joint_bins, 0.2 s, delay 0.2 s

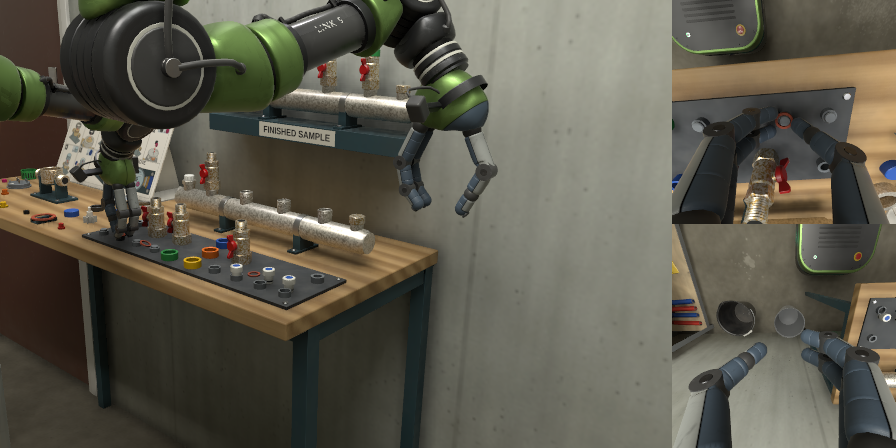R joints 9 -12 120 -39 -95 -111, 378 -334 195, 0 0 -100, -8 100 0, 37, tips 0 -28 146, 12 27 147, -12 27 147. L joints 9 -13 92 -41 -69 -97, 371 334 24, 0 0 -100, 16 99 0, 15, tips 0 16 146, 12 -15 147, -12 -15 147. Torso joints 790. Base. Camera -298 -688 375, 77 58 -28, 61 -79 3

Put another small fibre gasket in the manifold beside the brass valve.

128 128 128 128 128 128 75 128 128 128 128 128 128 128 128 128 128 128 128 128 128 128 8 128 130 127 128 130 128 128 130 128 128 128 128 128
